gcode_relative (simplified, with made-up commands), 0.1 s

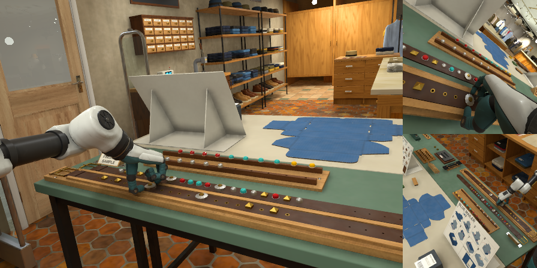R 397 -477 20, 5 -2 -100, 96 -29 5, 18, tips 17 24 106, 18 70 108, 7 44 72, -10 41 61, -22 39 56. Base. Camera -116 -975 343, 81 52 -27, 52 -85 -10

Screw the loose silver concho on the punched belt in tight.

G91 G1 X0.5 Y0.3 Z-0.1 A-0.1 B0.1 C6.6 S18.5
M100 (ring) 0.0 -0.1 1.2
